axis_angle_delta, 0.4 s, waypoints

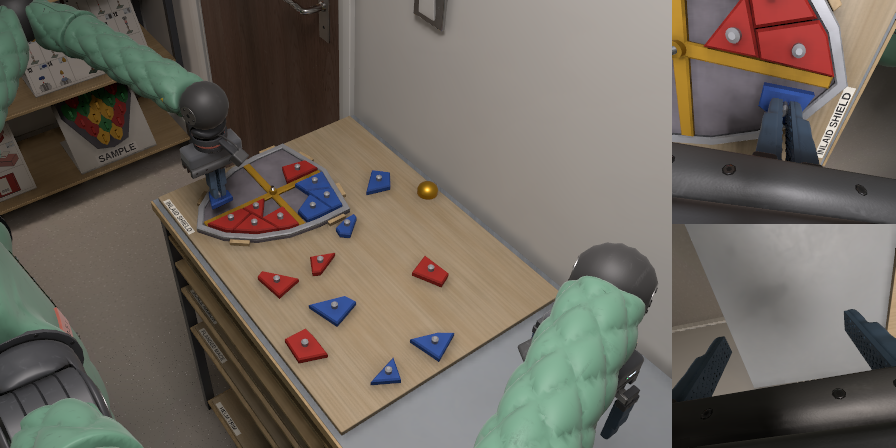R 621 -581 272, 0 0 -100, 0 100 0, 110. L 548 225 74, 0 0 -100, -100 3 0, 6. Base. Camera 83 -834 1084, 42 58 -70, 81 -59 -1

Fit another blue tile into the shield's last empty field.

right position: 0.0 0.0 0.0; rotation: 0.61 0.76 -0.20 0.2
left position: 0.0 0.0 -0.9; rotation: -0.35 0.79 -0.50 0.1; gripper: 0.0
base: 0.0 0.0 0.0
